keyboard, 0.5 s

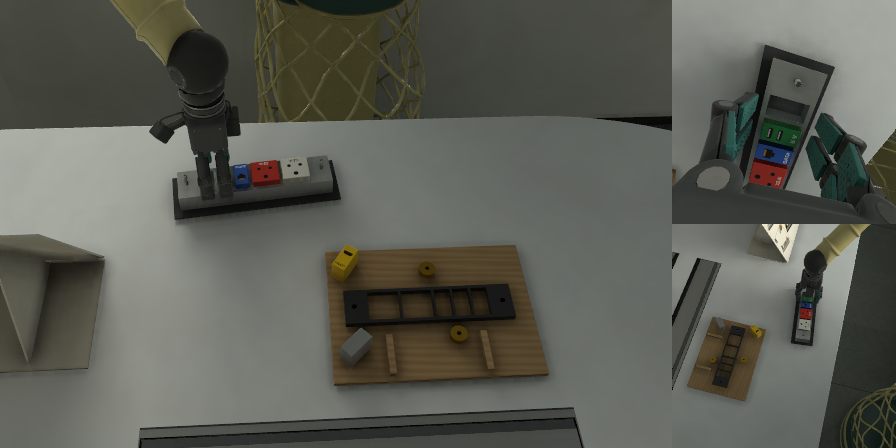R -178 913 804, 0 100 0, -17 0 99, 69. Base. Camera 969, 2 79 61, 100 -2 0

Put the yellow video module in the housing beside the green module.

> d23 r48 s18 k6 q21 j2
